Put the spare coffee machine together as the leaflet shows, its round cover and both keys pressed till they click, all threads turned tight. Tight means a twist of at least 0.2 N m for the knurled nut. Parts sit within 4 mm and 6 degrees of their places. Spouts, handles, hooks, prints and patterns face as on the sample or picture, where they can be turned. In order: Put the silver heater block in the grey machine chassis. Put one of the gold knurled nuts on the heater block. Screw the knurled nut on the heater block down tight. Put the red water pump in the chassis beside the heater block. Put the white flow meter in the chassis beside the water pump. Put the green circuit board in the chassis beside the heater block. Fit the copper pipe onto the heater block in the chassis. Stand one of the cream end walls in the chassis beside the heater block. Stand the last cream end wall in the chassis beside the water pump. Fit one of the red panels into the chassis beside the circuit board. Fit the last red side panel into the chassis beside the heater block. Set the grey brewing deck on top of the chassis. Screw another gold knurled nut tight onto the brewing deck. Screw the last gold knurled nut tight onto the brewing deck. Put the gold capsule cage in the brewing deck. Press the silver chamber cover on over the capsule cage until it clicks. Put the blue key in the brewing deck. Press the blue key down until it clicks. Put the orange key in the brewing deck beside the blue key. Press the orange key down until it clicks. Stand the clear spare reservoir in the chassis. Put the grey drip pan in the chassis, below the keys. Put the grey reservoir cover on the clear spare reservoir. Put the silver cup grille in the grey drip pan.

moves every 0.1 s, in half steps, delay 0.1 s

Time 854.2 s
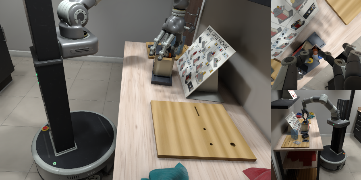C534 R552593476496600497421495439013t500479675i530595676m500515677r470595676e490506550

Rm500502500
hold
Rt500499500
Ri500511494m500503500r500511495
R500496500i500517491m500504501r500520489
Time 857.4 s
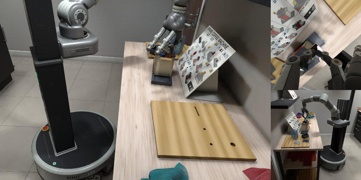C534 R553590476496600497421495439000t500489675i530621660m500507678r470618663e489504549

R500504500i500492506m500496498r500496503
R500510500i500492506m500496498r500502498
R500514500i500494504m500496498r500507495
R500516500i500497502r500507495
R501520502t500504498i500500499m500493497r500508494
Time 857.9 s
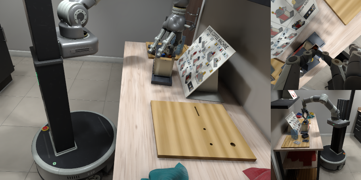C534 R552591476496600497421495439000t500489675i530610668m500508677r470610669e489505550

R501526502i500503498r500507495
R501528502i500505497r500505496
Rt500505499i500505497m500492499r500505496
R501518502
R501506502500500503500i500502498
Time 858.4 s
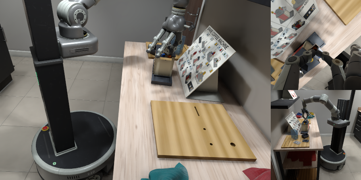C534 R552591476496600497421495439000t500488675i530615665m500508676r470618663e490505550

R501500502
Ri500501499
hold
Rt500505498r500501499
hold
R502494506500498500500t500498500i500501499m500500499
R505482515499494498500t500473504i500504497m500527504r500503497
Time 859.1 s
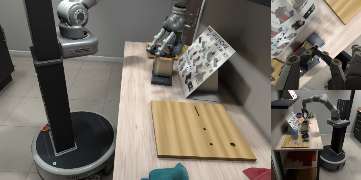C534 R552591476495600496421494439000t500488676i530616664m500507678r470619662e489505550

R513470539496480495500t500450502i500507494m500553502r500504496
R523464570493464492500t500445499i500508494m500558499r500505496
R530462593494454490500t500459497m500541497
R533460606492446488500
R535460610493442485500e431480533
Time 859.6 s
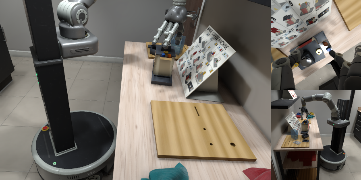C534 R557583491502600492438495422100t500439678i530624657m500562679r470625657e478500556

R536464612494442484500
R537474613497442484500
R537484613500440484500
R537496613501440483500
R537508613503440482500
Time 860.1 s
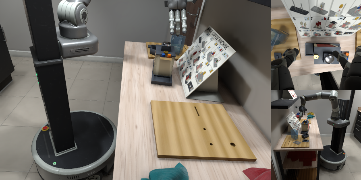C534 R568574522521598494490496401116t500430676i530625657m500569678r470625657e462494561

R539520612504442483500
R539530609507442483500
R539540606508442485500e521496482
R539544604511444485500e535504483
R537546598512448487500e544508483
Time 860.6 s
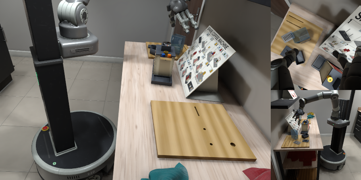C534 R579581554533593514546497411116t500429676i530625657m500569678r470625657e461491558

R535544589512452490500
R525538566510464494500
R514534535507480496500
R506524513505492496500
hold
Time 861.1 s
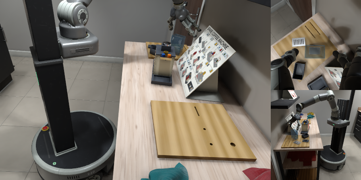C534 R586592576531589534576498435116t500429676i530625657m500569678r470625657e472495555

hold
hold
R500500500
hold
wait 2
R500510497t500510500m500492500
